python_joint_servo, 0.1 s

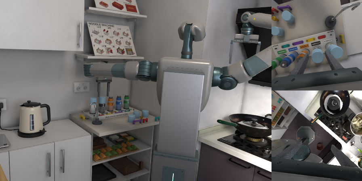R joints 32 130 25 133 -22 101 -125, 176 -328 569, 0 0 -100, -13 -99 0, 128. L joints 66 76 -64 79 -96 91 -133, 536 676 183, 1 0 -100, -71 70 0, 72. Torso joints 824. Base. Camera -1409 -33 651, 96 21 -19, 23 -97 6
right.servo_j([0.562, 2.268, 0.432, 2.322, -0.381, 1.756, -2.190])
right.gripper.move(0.128)
left.servo_j([1.154, 1.332, -1.125, 1.377, -1.676, 1.581, -2.325])
left.gripper.move(0.072)
torso.move(0.824)
base.move(0.000, 0.000, 0.000)

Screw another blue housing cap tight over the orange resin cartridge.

right.servo_j([0.560, 2.268, 0.432, 2.321, -0.382, 1.755, -2.190])
left.servo_j([1.124, 1.387, -1.115, 1.549, -1.651, 1.587, -1.787])
left.gripper.move(0.078)
